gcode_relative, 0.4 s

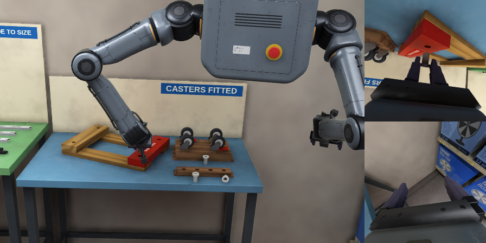R 315 -356 159, 71 -28 -65, -34 -94 4, 94. L 215 426 102, 78 20 -60, -25 97 0, 27. Base. Camera -1250 47 761, 93 13 -34, 15 -99 5

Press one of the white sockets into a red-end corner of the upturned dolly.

T2 G91 G1 X-0.2 Y0.2 Z-10.2 A0.5 B-0.2 C0.0 S0.1
